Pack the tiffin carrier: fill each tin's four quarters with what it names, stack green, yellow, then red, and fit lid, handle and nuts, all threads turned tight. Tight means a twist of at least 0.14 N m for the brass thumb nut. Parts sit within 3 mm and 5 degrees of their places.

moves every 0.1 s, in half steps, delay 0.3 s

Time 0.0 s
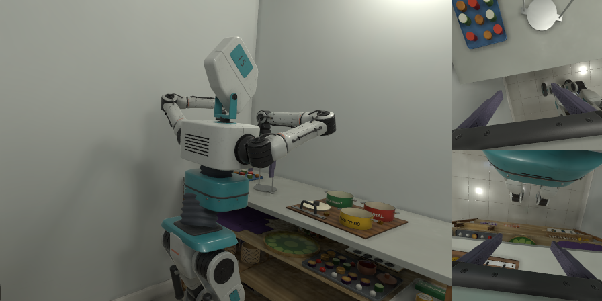C509 R546588624500600500438500579128e599522570 L496578716500600500562500422128e425513690

hold
R500494500 L500494500
R500480500e500482500 L500480500e500482500
R500468500e500466500 L500466500e500466500
R500464500e500460500 L500464500e500460500
R500472500e500470500 L500474500e500470502
R500486500 L500488500e500486502
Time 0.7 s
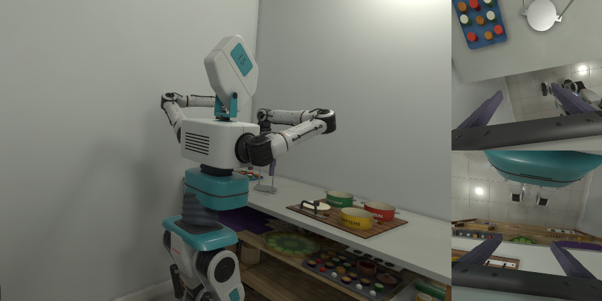C509 R546585624500600500438500579128e599520570 L496575716500600500562500422128e425511690

L500498500
hold
hold
hold
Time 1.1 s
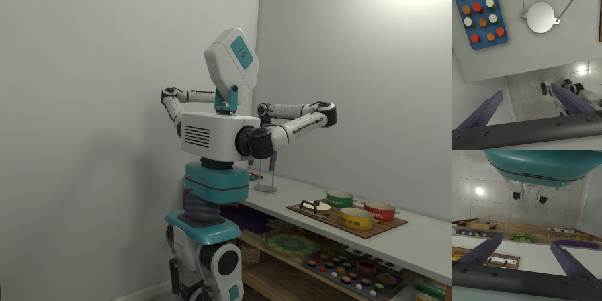C509 R546580624500600500438500579128e599514570 L495570716500600500562500422128e425505691

R520498495500510500500 L501496496
R544498488500520500500 L502492492
R567496477500532500500 L503490488
R583496471500540500500 L502490490
R593494467500546500500 L500490490
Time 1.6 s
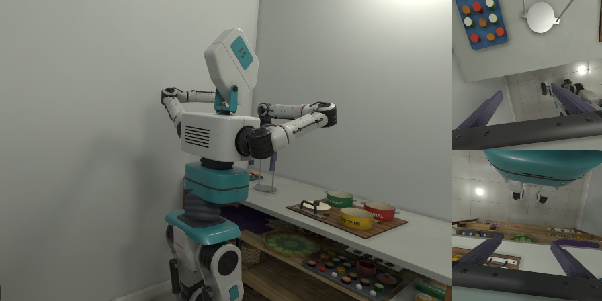C509 R548580623500600500441501580128e600514568 L495570716500600500562500422128e425505690

R597494464500550500496 L500490490
R598494460500552500500e514504419 L501490488
R599494456498552500493e509502422 L501488486
R595492455499554498500 L502484482
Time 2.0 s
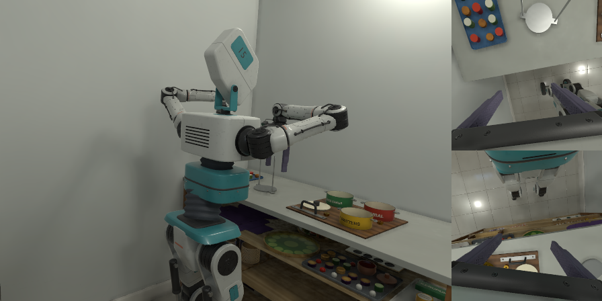C509 R565579618500600500466500594128e606516554 L496568713500600500562500422128e425504690

R594492453500554498489 L503482480
R593494449500554500500 L503482480
R591494446498556500495 L503482480
R589492441499558498500 L503482480
